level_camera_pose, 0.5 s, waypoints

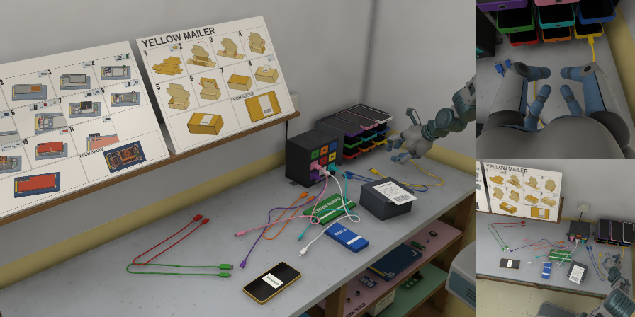R 553 772 1483, -37 72 59, 87 49 -6, 33, tips 0 -26 157, 26 0 157, 0 26 157, -26 0 157. Base. Camera 854, -1 47 88, 100 1 0
R638693621463572559587549494033t500500500i500500500m500500500r500500500 B500500500

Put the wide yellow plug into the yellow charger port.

R630700604466572560587549491033m500501500
